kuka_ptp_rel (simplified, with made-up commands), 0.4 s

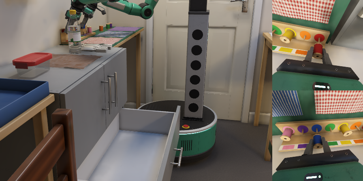R joints 26 -9 -36 84 -5 -85 29, 633 65 881, 46 7 -88, -14 99 0, 30. L joints 44 49 -64 99 39 -65 51, 638 298 877, 46 0 -89, 0 100 0, 30. Torso joints 748. Base. Camera -172 2040 1127, 21 -92 -32, -98 -22 0

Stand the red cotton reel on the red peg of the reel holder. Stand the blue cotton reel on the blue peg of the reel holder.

R: PTP_REL {A1 -0.55, A2 0.07, A3 -0.23, A4 -0.39, A5 -0.28, A6 0.85, A7 0.25}
R: GRIP(25.0)
L: PTP_REL {A1 -0.45, A2 -0.42, A3 -0.13, A4 -1.02, A5 -0.43, A6 0.85, A7 -0.20}
L: GRIP(25.1)
